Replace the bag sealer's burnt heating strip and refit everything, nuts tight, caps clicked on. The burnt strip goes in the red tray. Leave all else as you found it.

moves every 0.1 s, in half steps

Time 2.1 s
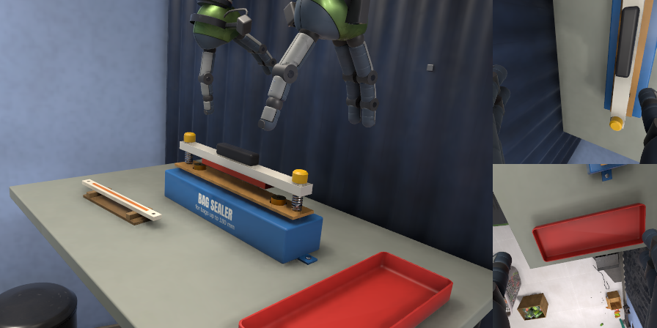C515 R522515371500600500583500555126t500425646i512574647m488574647e480430321 L499515444540588526427548452126t500575645i512426647m488426647e417452390

R496496493t500501500i500499500m500499500 L498498497t500499500i500501500m500501500
R497496499506494498500t500509500i500491500m500491500 L503498493502506499500t500491500i500509500m500509500
R502498511514486496500t500512500i500488500m500488500 L508498487504516495500t500488500i500512500m500512500
R505500526528470491500t500511500i500489500m500489500 L518498476508534490500t500489500i500511500m500511500
R508496538543452486500t500510499i500490499m500490499 L529498464511554483500t500489500i500511500m500511500
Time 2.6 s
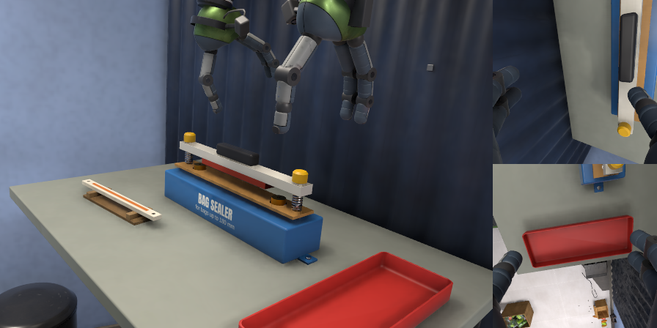C515 R523515374502600507579494561108t500436646i512562647m488562647e478434320 L500515443544586524424551459109t500564646i512438647m488438647e416453389

R508496545554430481500t500511500i500489500m500489500 L536500450516572480500t500489500i500511500m500511500
R505498547563410475500t500511500i500489500m500489500 L537500440519584478500t500489500i500511500m500511500
R499502542561396472500t500512500i500488500m500488500 L531502431521592481500t500489500i500511500m500511500
R492506527554388469500t500511500i500489500m500489500 L523502430522594483500t500489500i500511500m500511500
R483508511544388469500t500511500i500489500m500489500 L510504428524596486500t500489500i500511500m500511500
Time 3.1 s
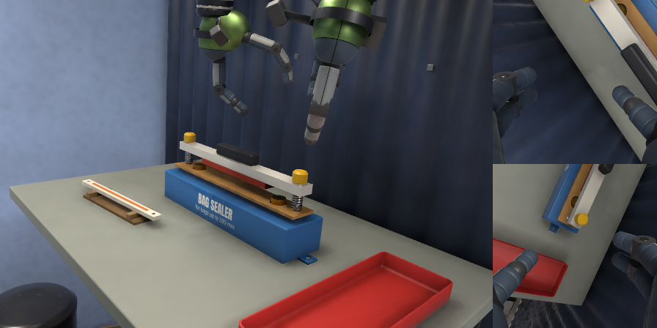C515 R524516385495585552514449585072t500455646i512544647m488544647e469450309 L509515428565576497426564522073t500546646i512455647m488455647e411459382

R478510493534390468500t500511500i500488500m500488500 L499506429527596490500t500489500i500511500m500511500
R473512477525394465500t500512500i500488500m500488500 L484510429530598495500t500489500i500512500m500512500
R472514461516396463500t500512500i500488500m500488500 L474510431535600499500t500488500i500512500m500512500
R471516445508398461500t500505500i500497500m500497500 L459514434537604502500t500488500i500512500m500512500
R474518431501398461500t500512497i500490498m500490498 L448518439540606507500t500488497i500509498m500509498
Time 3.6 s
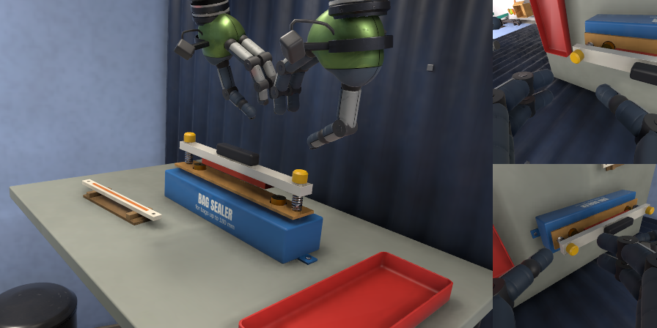C515 R518519378473581552439444557044t500469646i512530647m488530647e461461299 L504518413553579469468552579039t500528646i512472647m488472647e404465376

R476522420492398459500t500505500i500495500m500495500 L435522449543608510500t500496500i500504500m500504500
R481526409486398457500t500512497i500490498m500490498 L428526459546608515500t500490497i500508498m500508498
R487528401480400456500t500524490i500480494m500480494 L421530471549606520500t500480492i500516495m500516495
R494528396476404456500t500506499i500495499m500495499 L419532482551604524500t500502501i500500501m500500501
R502526398473412455500t500491503i500506502m500506502 L421532492550596525500
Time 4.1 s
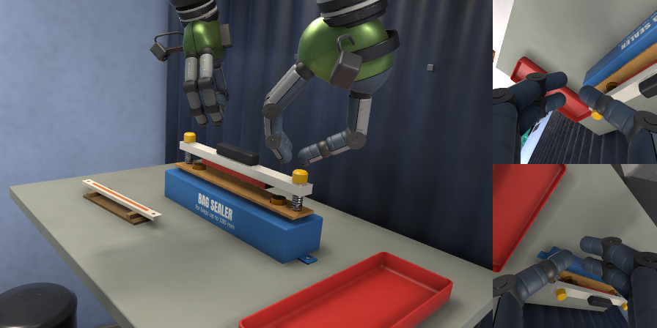C515 R516525357474595519403474499010t500488641i512515644m488515644e451469288 L488524405515595473536520591018t500517643i512482645m488482645e395470369

R507526405472422458500 L426530501547586524500i500491503m500491503
R508522421474438464500t500490503 L440524506538568521500
R506516441481456474500 L457518507529550515500
R505510463489474483500 L474510505517530508500
R502504482494488492500 L485506503
